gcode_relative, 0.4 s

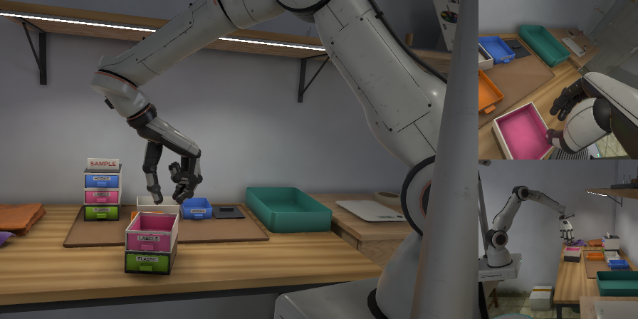R 582 248 178, 4 0 -100, 14 -99 0, 28, tips 22 39 177, 34 89 179, 9 88 178, -14 57 94, -30 55 85. Base. Camera -260 461 421, 90 -41 -17, -40 -91 7

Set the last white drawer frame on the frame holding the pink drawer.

G91 G1 X47.9 Y-14.3 Z19.1 A0.4 B-0.8 C16.2 S17.7
M100 (thumb) 0.2 2.1 0.0
M100 (index) 0.1 -2.5 -0.1
M100 (middle) 0.0 -1.9 -0.1
M100 (ring) 0.1 0.6 0.3
M100 (little) 0.3 0.3 0.7
